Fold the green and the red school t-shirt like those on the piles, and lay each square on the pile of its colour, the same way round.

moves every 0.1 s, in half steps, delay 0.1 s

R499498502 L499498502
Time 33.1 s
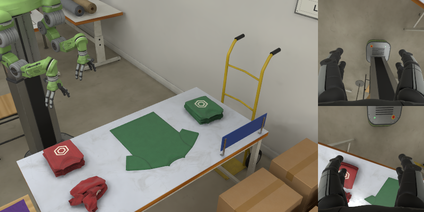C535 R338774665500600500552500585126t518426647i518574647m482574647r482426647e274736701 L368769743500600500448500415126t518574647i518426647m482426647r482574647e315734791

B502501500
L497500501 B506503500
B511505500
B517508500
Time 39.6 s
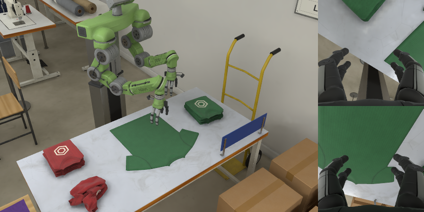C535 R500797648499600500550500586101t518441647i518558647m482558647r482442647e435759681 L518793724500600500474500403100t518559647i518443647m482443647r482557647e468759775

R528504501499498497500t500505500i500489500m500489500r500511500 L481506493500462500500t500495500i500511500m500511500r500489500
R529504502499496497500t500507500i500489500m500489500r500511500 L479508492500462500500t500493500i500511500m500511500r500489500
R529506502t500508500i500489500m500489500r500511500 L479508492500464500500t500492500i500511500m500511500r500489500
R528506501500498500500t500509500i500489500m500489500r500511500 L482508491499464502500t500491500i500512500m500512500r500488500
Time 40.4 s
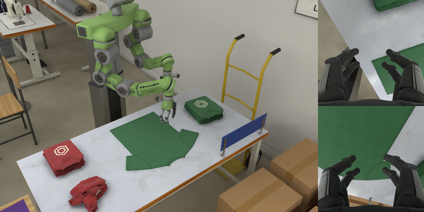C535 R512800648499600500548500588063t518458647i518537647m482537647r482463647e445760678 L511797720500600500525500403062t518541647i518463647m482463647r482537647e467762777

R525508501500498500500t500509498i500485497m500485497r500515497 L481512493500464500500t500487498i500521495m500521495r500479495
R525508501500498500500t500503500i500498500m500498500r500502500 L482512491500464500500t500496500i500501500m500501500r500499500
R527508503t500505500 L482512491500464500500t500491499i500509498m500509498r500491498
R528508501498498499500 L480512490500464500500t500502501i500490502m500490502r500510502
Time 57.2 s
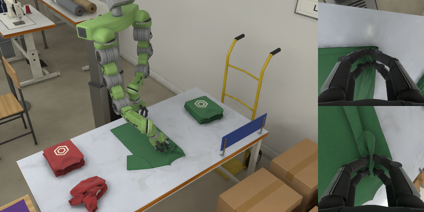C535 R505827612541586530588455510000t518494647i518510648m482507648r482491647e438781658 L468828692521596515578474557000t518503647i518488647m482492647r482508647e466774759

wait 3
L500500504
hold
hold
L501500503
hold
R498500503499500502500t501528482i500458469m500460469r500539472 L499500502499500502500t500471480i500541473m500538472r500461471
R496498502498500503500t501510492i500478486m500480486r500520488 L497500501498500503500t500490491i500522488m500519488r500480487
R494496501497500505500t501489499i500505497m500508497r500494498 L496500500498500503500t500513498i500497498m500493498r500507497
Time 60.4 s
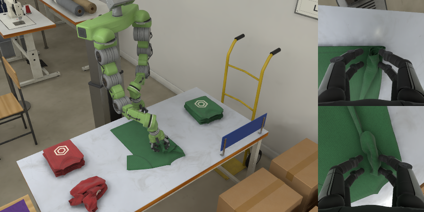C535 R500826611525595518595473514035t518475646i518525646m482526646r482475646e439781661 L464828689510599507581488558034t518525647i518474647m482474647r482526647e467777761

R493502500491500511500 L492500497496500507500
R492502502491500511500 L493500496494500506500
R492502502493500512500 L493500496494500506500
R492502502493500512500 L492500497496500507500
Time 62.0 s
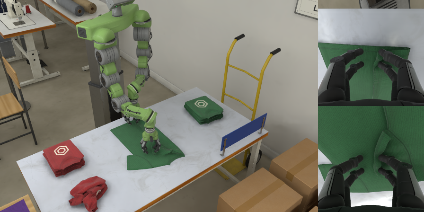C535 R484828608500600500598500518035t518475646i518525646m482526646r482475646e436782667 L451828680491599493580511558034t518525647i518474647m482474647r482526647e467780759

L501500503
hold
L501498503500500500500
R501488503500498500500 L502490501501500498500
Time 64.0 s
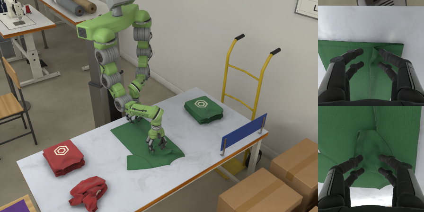C535 R494825610500600500593500536035t518475646i518525646m482526646r482475646e442779664 L455826681493600495581509559034t518525647i518474647m482474647r482526647e467779759

R516500505500494500500 L510502506
R517500506500494500500 L508502505501500498500
R517502506500494500500 L508502505501500498500
R517502506498494499500 L510500504501500498500
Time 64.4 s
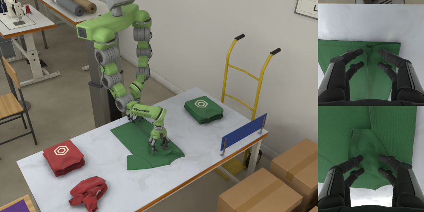C535 R497826611500600500592500540035t518475646i518525646m482526646r482475646e444778664 L457827682494600496581507559034t518525647i518474647m482474647r482526647e467779760

R517500506498494499500 L510500504501500498500
R516500505500496500500 L508502505501500498500
R516502505500496500500 L508502505
R517502506500494500500 L510500506501500498500
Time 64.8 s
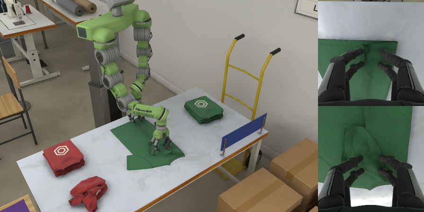C535 R501826611500600500590500543035t518475646i518525646m482526646r482475646e446778663 L459827682495600497581506559034t518525647i518474647m482474647r482526647e468779760

R517500506500494500500 L510500506
R516500505500494500500 L508502505501500498500
R516502505 L510502504
R517502506499496497500 L510502504501500498500
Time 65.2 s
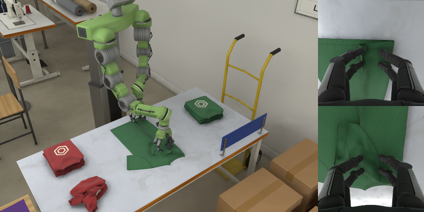C535 R505827612500600500588500547035t518475646i518525646m482526646r482475646e448777662 L461828683496600497581505559034t518525647i518474647m482474647r482526647e468779760

R517500506498494499500 L508502505
R516500505500494500500 L508500505501500498500
R516500505500494500500i500499500 L508500505
R517502506500494500500t500504499i500494499m500494499r500506499 L508502505501500498500
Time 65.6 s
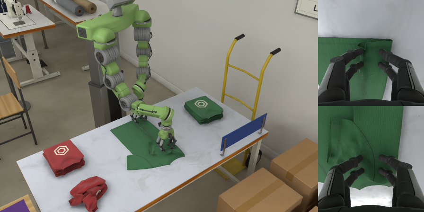C535 R508828613500600500586500550035t518475646i518525646m482526646r482475646e450776662 L463828683497600498581504559034t518525647i518474647m482474647r482526647e468779760

R517502506498494499500t500508498i500489497m500489497r500511497 L508502505
R517502506t500509498i500488497m500488497r500512497 L510502506501500498500
R515502507500496500500t500505499i500493498m500493498r500507498 L508502505
R516500505500494500500t500502500i500498500m500498500r500502500 L508502505501500498500
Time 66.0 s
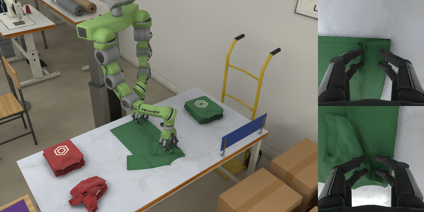C535 R512828614500600500585500553015t518483644i518514644m482515643r482485643e452776662 L466829684498600499581503559034t518525647i518474647m482474647r482526647e468779761

R517500506501494498500t500500501i500501502m500501502r500499502 L508502505
R517502506501494498500t500499501i500503502m500503502r500497502 L510500506501500498500
R516502505500494500500 L511500505
R516500505 L510502504501500498500
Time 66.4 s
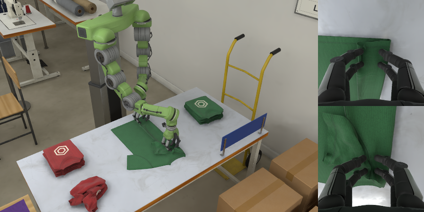C535 R516829614500600500582500557018t518482645i518516645m482517645r482483645e455774661 L468829685499600500581501559034t518525647i518474647m482474647r482525647e469779761

R516502505498496499500t500500501m500501501 L507502504
R510500504i500501501m500501501r500499501 L505502503501500498500
R503498502500498500500
hold
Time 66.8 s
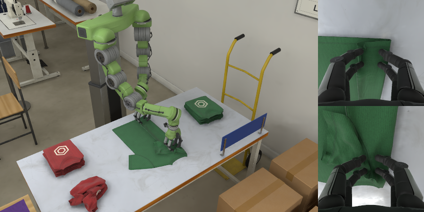C535 R518829615500600500581500559019t518482646i518517646m482518646r482482646e456774661 L469829685499600500581500559034t518525647i518474647m482475647r482525647e469779761

Rr500501500 Li500501500
hold
R499498502 L498498503t500499500m500501500r500499500
R499488502500504500500t500499500i500501500m500501500r500499500 L498490503498500499500i500501500m500502500
R498476503500508500500t500496500i500504500m500504500r500496500 L498478503
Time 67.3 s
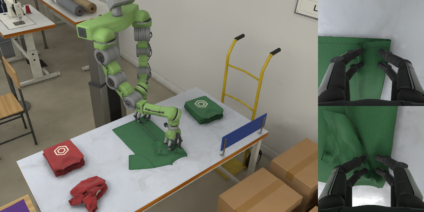C535 R518828615500600500582500558019t518482646i518517646m482518646r482482646e457773661 L469829685500600500581500559033t518524647i518475647m482475647r482525647e469779761

R496464502498514499500t500494500i500506500m500506500r500494500 L496468502i500501500
R492458502498520499500t500495500i500506500r500494500 L493462503
R480456502500524500500 L490464505
R468458501502526501500 L484468507m500499500
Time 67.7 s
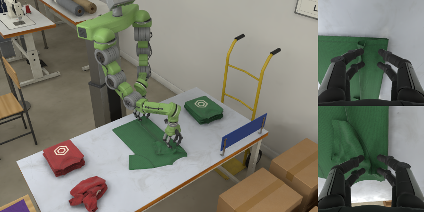C535 R516821615501600500589500546031t518476647i518524646m482524646r482476646e455773661 L468821686500600499581500559032t518524647i518476647m482476647r482525646e468776761

R460460501500526500500 L482472506501500498500
R457464501500524500500 L482476506
R463472503502520501500 L485480505
R473478502502514501500 L488486504
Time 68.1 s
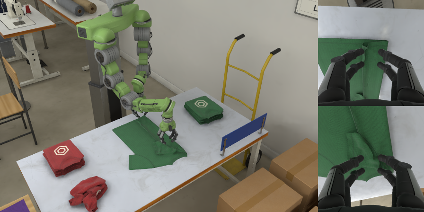C535 R508813615501600500595499530032t518476646i518524646m482524646r482476646e451773662 L464816686501600500581500559032t518524647i518476647m482476647r482525646e468774761

R486488500 L493494503
R494496501499502502500 L498498503
hold
hold
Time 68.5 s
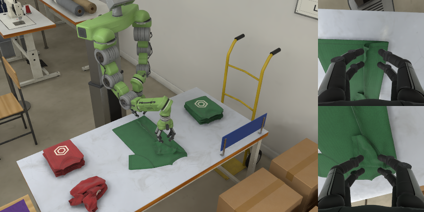C535 R506812615500600500596500527032t518476646i518524646m482524646r482476646e450773662 L464816687501600500581500559032t518524647i518476647m482476647r482525646e468774761

hold
B497494500
B492483500
B487469500
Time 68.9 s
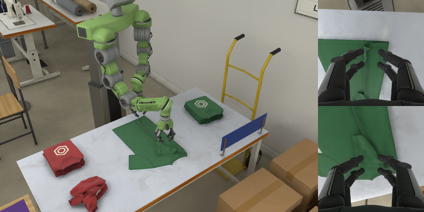C535 R505812614500600499596501527032t518476646i518524646m482524646r482476646e447773661 L462815686500600500581500559032t518524647i518476647m482476647r482525646e465774759

L489500495 B482458500
B479450501
B477446501
B477446500
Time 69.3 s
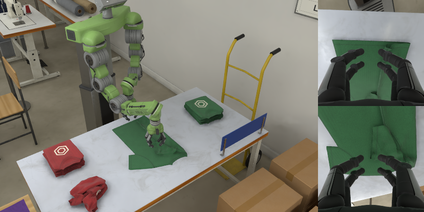C535 R486812600500600500596500527032t518476646i518524646m482524646r482476646e430773648 L443816672501600500581499559032t518524647i518476647m482476647r482525646e448774746

B479451500
B483459500
B487470500
B492483500
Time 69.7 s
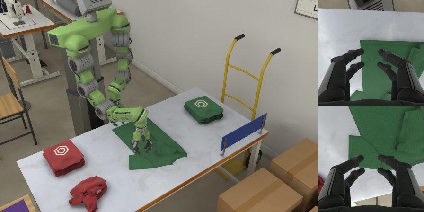C535 R470812588501600500596499527032t518476646i518524646m482524646r482476646e414773636 L427816660501600500581499559032t518524647i518476647m482476647r482525646e432774735

hold
hold
hold
hold
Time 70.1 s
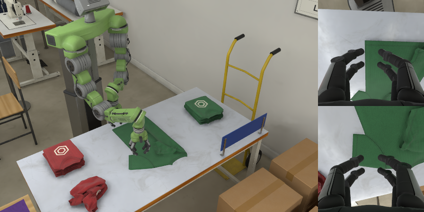C535 R470812589500600500596500528032t518476646i518524646m482524646r482476646e413773636 L427816660500600500581500559032t518524647i518476647m482476647r482524646e431774734

hold
hold
hold
hold
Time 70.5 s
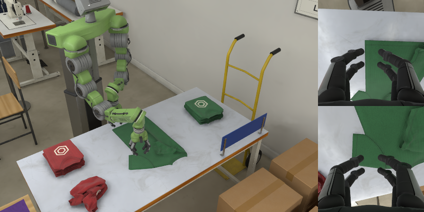C535 R469812588500600500596500527032t518476646i518524646m482524646r482476646e413773635 L426816660501600500581499559032t518524647i518476647m482476647r482524646e431774734

hold
R492504502500504500500 L500502504
R479510496500508500500 L497506505
R465520492500512500500 L497514505
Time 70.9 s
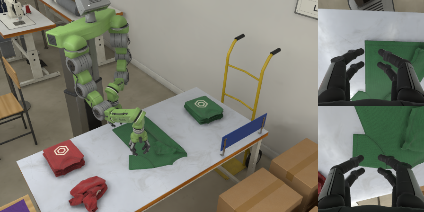C535 R467813587500600500597500525032t518476646i518524646m482524646r482476646e412774636 L426816660500600500581500559032t518524647i518476647m482476647r482524646e430774734

R459528491500516500500 L496520507
R459536491500518500500 L497526505
R463540491500518500500 L497530505499500502500
R474544493499516502500 L499536506
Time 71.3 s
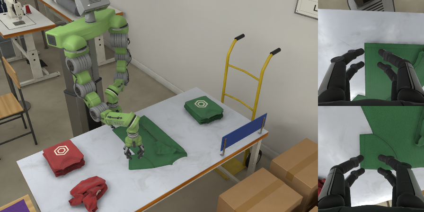C535 R459821585500600500599500513032t518476646i518524646m482524646r482476646e406778637 L425822661500600500581500559032t518524647i518476647m482476647r482524646e431777736

R482546496499514502500 L499540506
R491540499 L498536503
R494530501 L498528503
R497514501 L498516503
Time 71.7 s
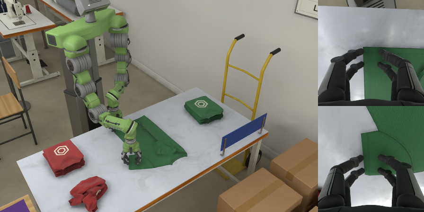C535 R457829584500600500600500507032t518476646i518524646m482524646r482476646e404781638 L425829661500600500581500559032t518524647i518476647m482476647r482524646e431780737

R499502502
hold
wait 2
R499502502 L499502502
R499504502 L499504502t500500499
